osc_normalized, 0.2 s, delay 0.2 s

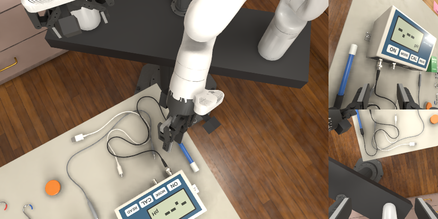R 344 -155 365, 2 8 -100, 48 -88 -6, 85. L 486 57 135, 60 -6 -80, 67 -50 55, 40. Camera 645 69 880, -29 -6 -95, -18 98 -1

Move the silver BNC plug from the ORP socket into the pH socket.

[0.000, 0.000, 0.000, 0.000, 0.000, 0.000, -1.00, 0.032, 0.002, -0.066, 0.025, -0.044, -0.063, 0.05]
